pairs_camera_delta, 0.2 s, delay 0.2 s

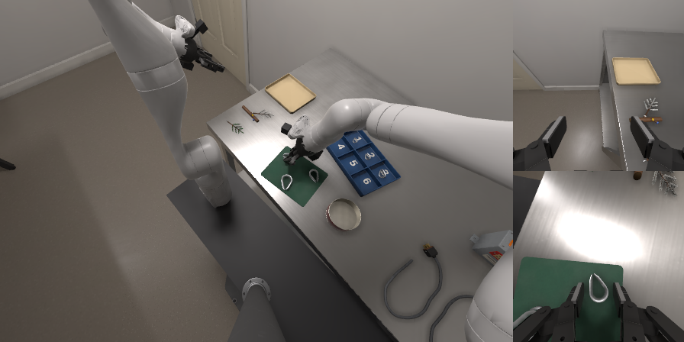R 126 -60 756, -29 21 93, 58 -74 35, 42. L -153 -398 765, 62 -6 78, 58 70 -40, 85. Camera 685, 0 -43 -90

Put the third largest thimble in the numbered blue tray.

R: position x=+0 y=+0 z=+0 grip=-42
